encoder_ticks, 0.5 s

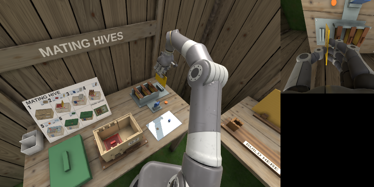R joints 6 50 28 53 -42 91 -142, 780 120 1007, 6 13 -99, -64 76 6, 0, tips 0 -12 176, 30 10 178, 0 9 178, -30 10 178. Torso joints 697. Base. Head 9 47. Camera 19 169 1566, 67 11 -73, 16 -99 0
2112,2619,2362,2646,1575,3079,437,0,0,-12,176,30,10,178,0,9,178,-30,10,178,697,0,0,2048,2150,2582

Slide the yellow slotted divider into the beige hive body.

2153,2396,2418,2964,1667,2961,564,0,0,-1,171,30,5,176,0,3,176,-30,5,176,697,0,0,2048,2150,2581
